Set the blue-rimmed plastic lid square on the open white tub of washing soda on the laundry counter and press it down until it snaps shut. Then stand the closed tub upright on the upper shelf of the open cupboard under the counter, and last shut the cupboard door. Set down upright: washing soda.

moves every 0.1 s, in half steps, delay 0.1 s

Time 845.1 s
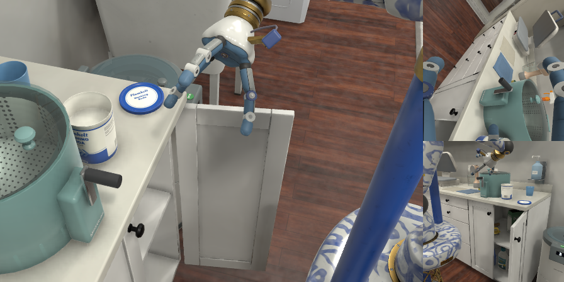C547 R496626389459543420412459523142t500418647i571541647m429541647e586587389

hold
R496504509500504500500t500504500i497498500m503498500
R489512524503508499500t500508503i490494504m510494504
R479524543503516497500t500502500i499499500m501499500
R468536563504524495500t500503500i496498501m504498501
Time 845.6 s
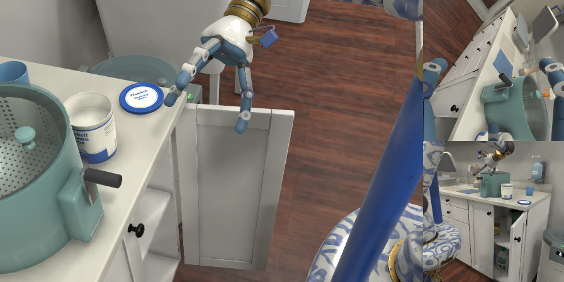C547 R494628393454545423413459528135t500424648i565537649m435537649e585588391

R462546578504528495500t500511502i485491503m515491503
R459548585506530496500t500499499i501501499m499501499
R459550587506532496500t500506501i493496501m507496501
R457550586507534494500t500494498i509505497m491505497
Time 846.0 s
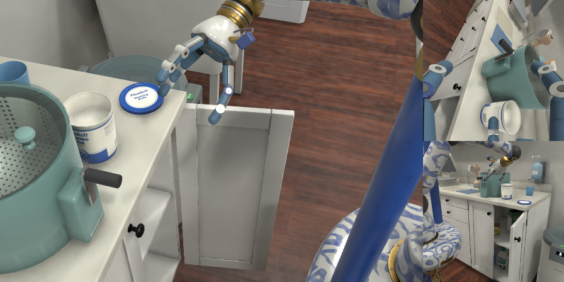C547 R485638411441549435419461544125t500428648i560535649m440535649e581592399

R457550586507534494500
R457550586508534495500i507504497m493504497
R457550586508536497500
R456550588506536496500
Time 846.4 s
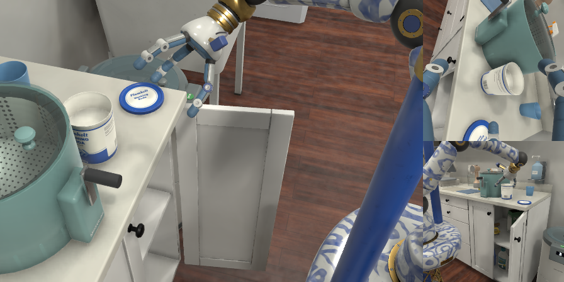C547 R474650432429554455432462562137t500423647i566538647m434538647e577598405

R456550588507534494500
R454550587507534494500
R456550584508534495500
R459548581508532497500
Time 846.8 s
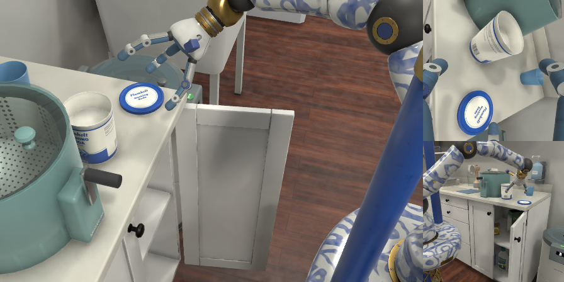C547 R465660450423559475446461575137t500423647i566538647m434538646e570605410

R465538566505526498500
R475528550503520497500
R485516529503514499500
R493506512
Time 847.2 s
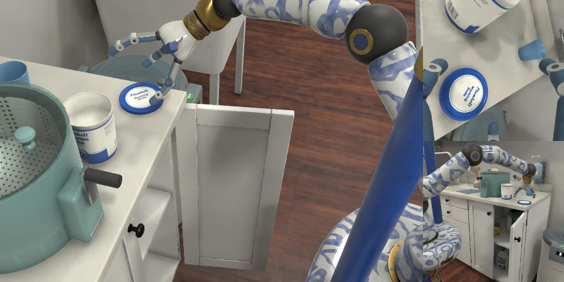C547 R460666459422560485454461580137t500423647i566538647m434538646e566611413

hold
hold
hold
R495506496500494500500
R487516495500488500500
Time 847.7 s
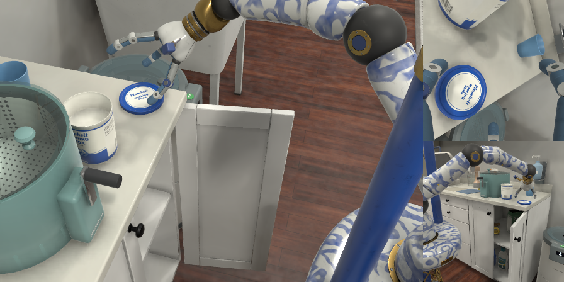C547 R460666460421560486455460580137t500423647i566538646m434538646e565612413

R479526492498484499500
R476532489498480499500
R484534492498486499500
R494532498500494500500
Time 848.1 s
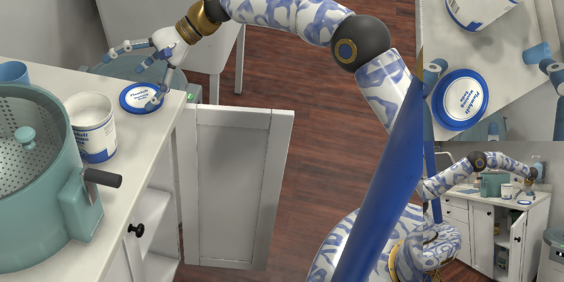C547 R455672457424560475445462574137t500423647i566538646m434538646e560621417

R500524500
R500518500
R500510500
hold
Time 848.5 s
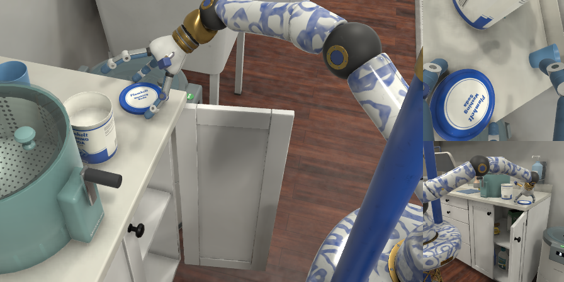C547 R455676457424560475445461573137t500423647i566538646m435539647e560622418

Rm498499500
hold
Rt500503500i497499500m501497500
R500506500t500509500i492496500m506494500
R500510500t500512500i489494500m509493500
Rt500509500i490494500m510492500
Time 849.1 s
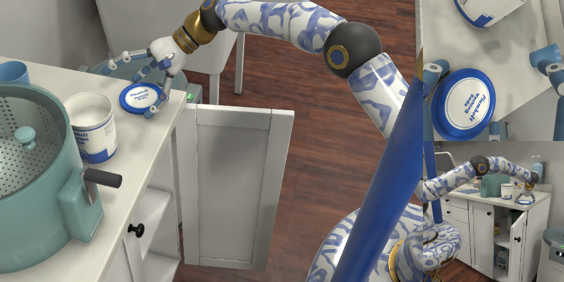C547 R455676458424560475445461573125t500429647i561535647m439537647e560623418

Rt500506500i490494500m509492500
Rt500493500i490494500m498499500
Rt500497500i498499500m503495501
Rt500498500m504495501
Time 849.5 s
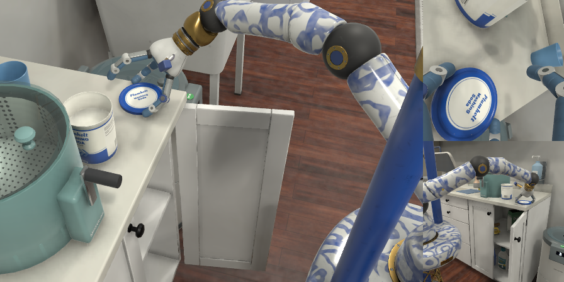C547 R455677458424560475445461574111t500432647i548528647m443535646e560623418

Rt500504500i498499500m508493501
hold
hold
R500502500
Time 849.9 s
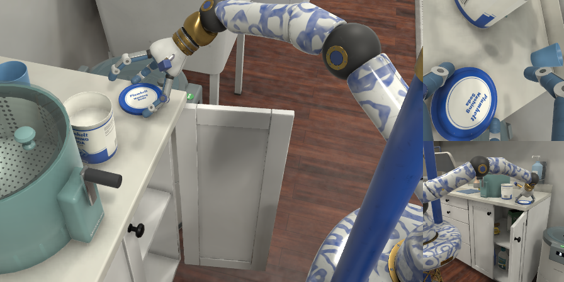C547 R455677457424560474444462574108t500433647i547527647m445535646e560623418

hold
R500500500
R500488500
R500472500
R500450500
R499434497500502500500m504493500
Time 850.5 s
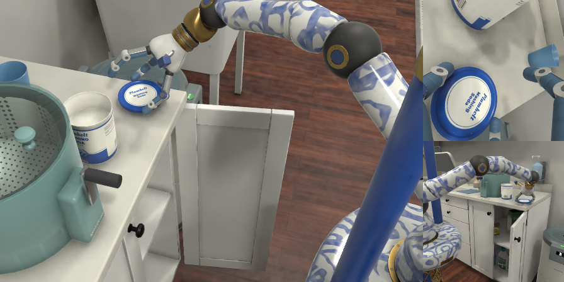C547 R455670457424560475445461574108t500432647i547527647m446534646e560621417

R495414492500504500500
R491400479500506500500
R485398466498508499500e494460459
R478402455498510499500e492458454
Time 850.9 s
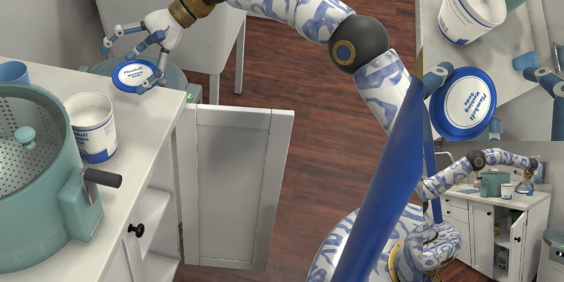C547 R454652454424561478448462576108t500431647i547527647m446533646e560614411

R468422437500510500500e493454450
R461446421500508500500e495454445
R457474411498508499500
R457496415498506499500
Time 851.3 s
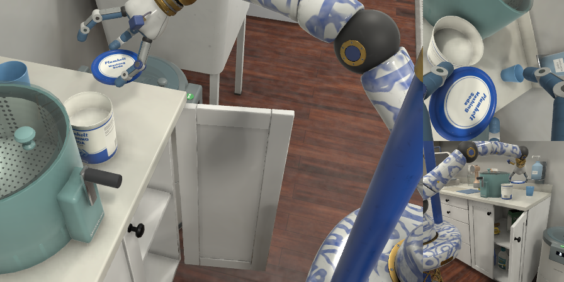C547 R446641438423561482453463580108t500431647i547527647m446533646e559605400

R466504432500504500500
R479502454500504500500
R490500477
R497500490
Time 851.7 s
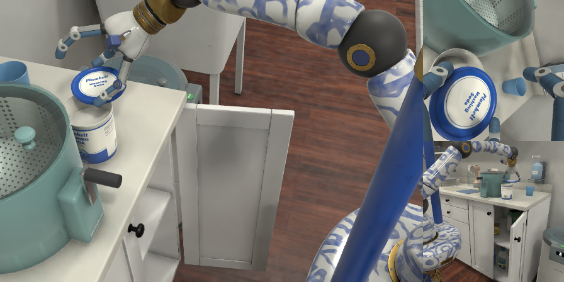C547 R441641428422561484455463581108t500431647i547527647m446533646e558602394

R500500500
hold
R498500499
R493504489
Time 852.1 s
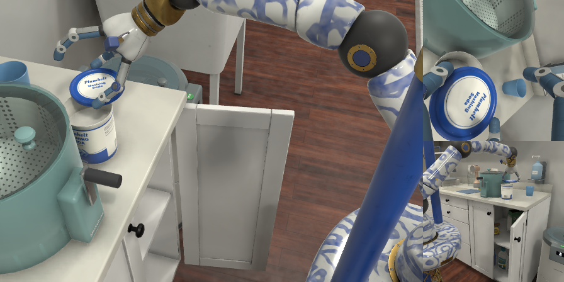C547 R440641427422561484455463581108t500431647i547527647m446533646e558602394

R487510478
R482516470499500497500
R480520467
R485520477
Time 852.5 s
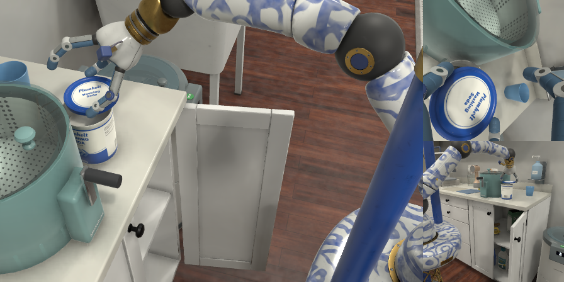C547 R437645421423561484454464582108t500431647i547527647m446533646e556602392

R493518489
R499516497
R501512498
R500506494
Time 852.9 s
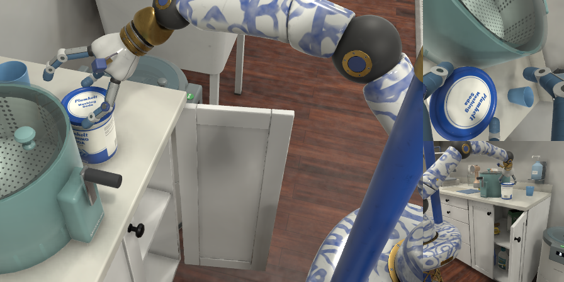C547 R436648420423561484455464582108t500431647i547527647m446534646e555603392

R500502494
R498502493
R498502495
R495502496
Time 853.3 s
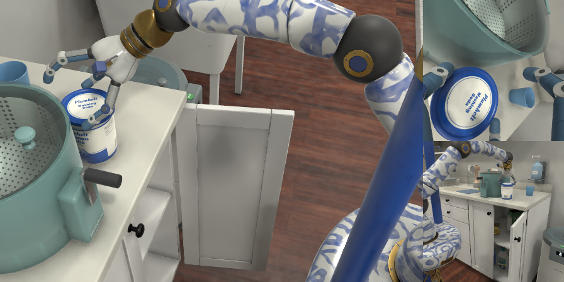C547 R436648419423561484454464581108t500432647i547527647m445534646e555602392

R494502498
R496502500
R497502503
R499502504
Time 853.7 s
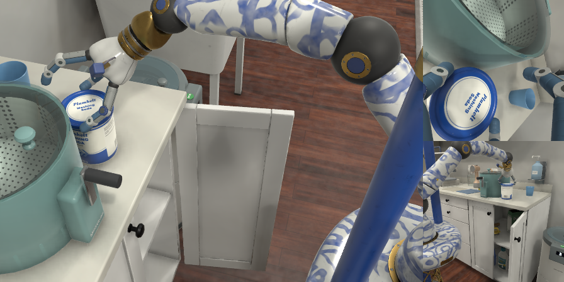C547 R435648419423561484454464581109t500431646i547527647m445534646e555603392

hold
R499502502
hold
Rt500504501m502495501
Rt500501500m501498500
Rt500499500i501500500m499500500
Ri501501500m499501500
Rt500499500i502501500m498501500
Rt500498500i503502500m497501500
Rt500496500i507504500m495502500
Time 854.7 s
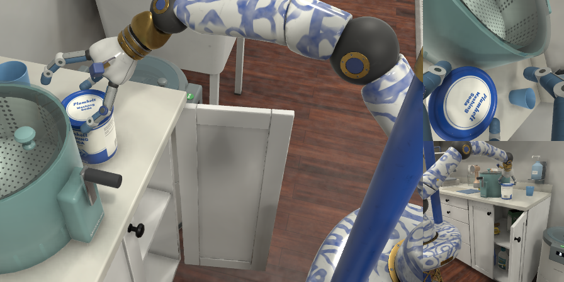C547 R435649420423561484454464582112t500428646i548528647m444534646e555603392

Rt500493500i515509500m491504500
Rt500494500i515509500m491504500
Rt500498500m494502500
Rt500502501m498500501
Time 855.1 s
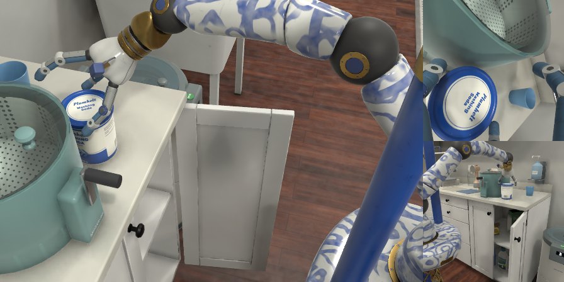C547 R435649420423561484455464582136t500421646i563537647m435539646e555603392

Rt500503501
hold
Rt500501500
R500498500
R500484500
R500472500t500502500i498499500m502499500
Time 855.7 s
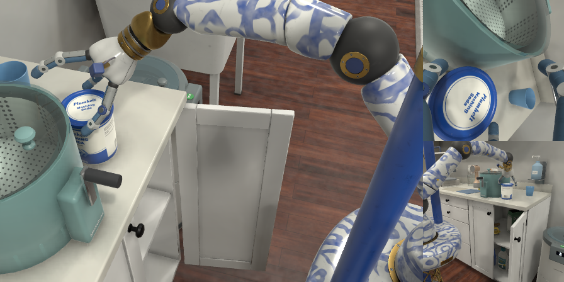C547 R435648420423561484454464582136t500424647i565538647m434538647e555603392

R503470499t500508500i493496500m507496500
R506476500t500511500i490494500m510494500
R510490502t500510500i491494500m509494500
R512502502t500507500i491494500m509495500
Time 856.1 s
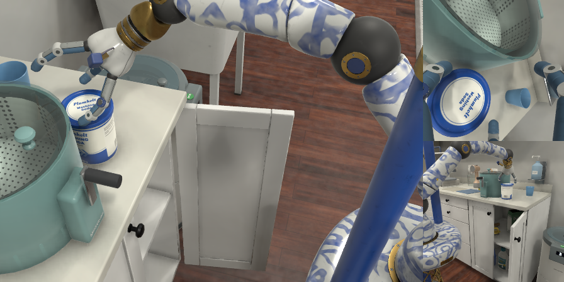C547 R436643420423561484455464582114t500435647i556532647m444532647e556602391

R510514502t500505500i490494500m510495500
R508516501t500505500i490495500m510495500
R506512500t500506500i490495500m510494500
Rt500508500i491495500m510494500
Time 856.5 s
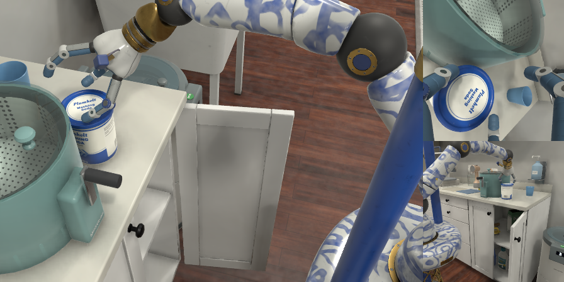C547 R438646420423561484455464582094t500441647i546527647m454527647e557601391

Rt500508500i496497500m504497500
Rt500509500i496497500m504497500
R500500500t500508500
Rt500502499i495497499m505497499
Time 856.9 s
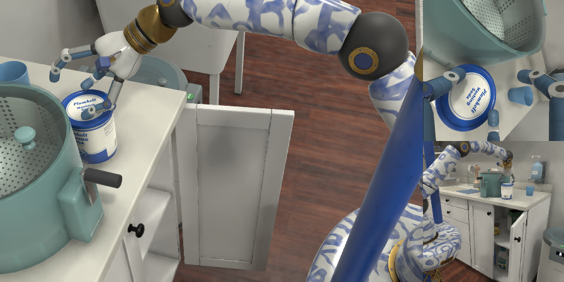C547 R438646420423561484455464582077t500451647i539522647m461522647e557601391

Rt500509499i486492497m515492497
R500500500t500502500i499499500m502499500
R501508498t500502501i504503501m496503501
R502514494t500499500
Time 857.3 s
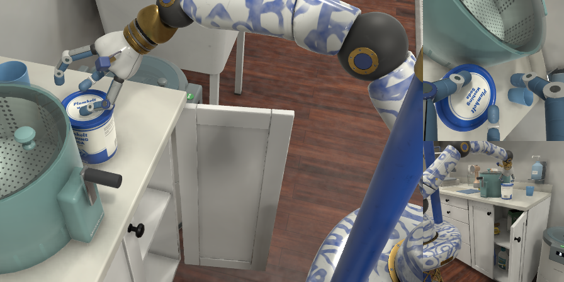C547 R438646420423561484454464582062t500457646i532518646m468518646e557601392

R502516494
R501516498
R502516501
R500520500m497499500
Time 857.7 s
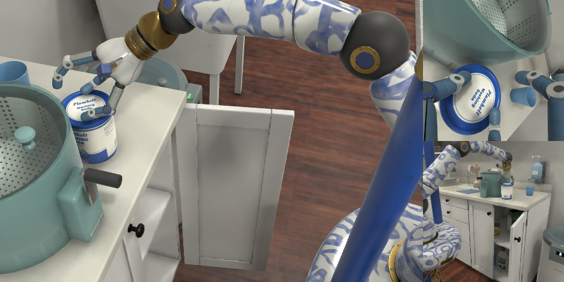C547 R438649419422561484455464581069t500457646i537522647m465523646e558601392

R499524502m496498500
R497528503t500497501
R497534503m495497501
R497536503t500496502
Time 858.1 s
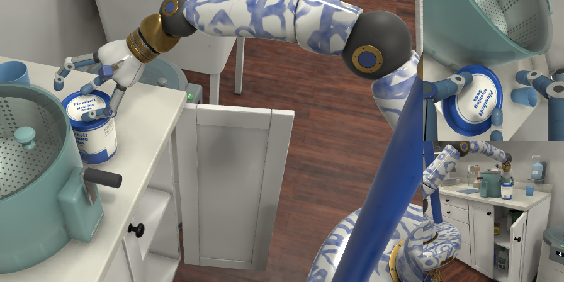C547 R438649419422561484455464582068t500459646i537522647m467526646e558601392

R496536505t500494502m493495502
Rt500492502m492493501
Rt500491502m491492501
Rt500490502m490491501
R493530506t500489503m489490502
R493504506t500488503m489489502
